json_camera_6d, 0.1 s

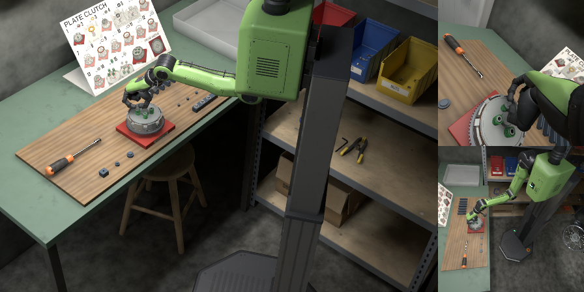R -281 -132 2090, -4 73 69, -92 -29 26, 0, tips 13 36 107, 24 54 109, 7 44 70, -10 42 62. Base. Camera 2317, 4 -73 -69
{"arm": {"position": [-0.281, -0.132, 2.090], "rotation": [-0.385, 0.624, -0.680, -0.922, -0.290, 0.256], "gripper": 0.000, "thumb": [0.013, 0.036, 0.107], "index": [0.024, 0.054, 0.109], "middle": [0.007, 0.044, 0.070], "ring": [-0.010, 0.042, 0.062]}, "base": [0.000, 0.000, 0.000]}

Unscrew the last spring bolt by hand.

{"arm": {"position": [-0.281, -0.131, 2.091], "rotation": [-0.384, 0.625, -0.680, -0.922, -0.289, 0.256], "gripper": 0.000, "thumb": [0.009, 0.036, 0.106], "index": [0.027, 0.055, 0.108], "middle": [0.007, 0.044, 0.069], "ring": [-0.010, 0.042, 0.061]}, "base": [0.000, 0.000, 0.000]}
